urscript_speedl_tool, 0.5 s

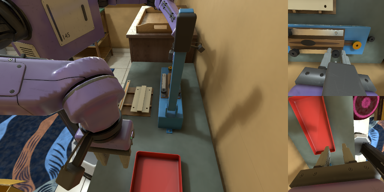R -80 340 159, 0 100 0, -99 0 13, 40. L 146 423 622, 0 100 1, 28 0 96, 32. Base. Camera 524, -3 67 74, 100 4 0

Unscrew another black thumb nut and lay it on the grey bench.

speedl(in_tool([0.000, 0.000, 0.000, 0.00, 0.00, 0.00]), a=5) # right
rq_move(147) # right
speedl(in_tool([0.000, 0.000, 0.000, 0.01, 0.00, 0.85]), a=5) # left
rq_move(193) # left
set_base([0.000, 0.000, 0.000])
